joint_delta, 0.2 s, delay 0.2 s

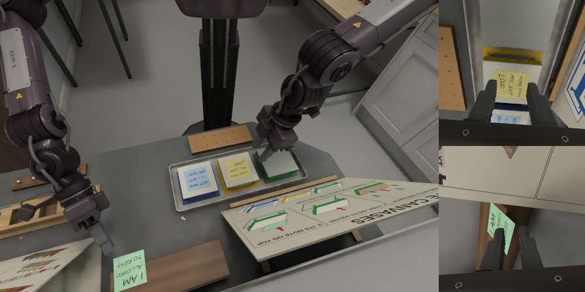R joints 60 53 -86 74 -17 4 156, 680 -255 890, 65 42 -63, -47 -43 -77, 17. L joints 98 40 -120 110 -49 0 82, 447 102 912, 7 -25 -97, 97 26 0, 36. Torso joints 787. Base. Camera 772 -25 1415, -56 3 -83, 2 100 2

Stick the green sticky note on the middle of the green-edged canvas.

R495444501431505511490500 L500500500501500499501500 B500500500
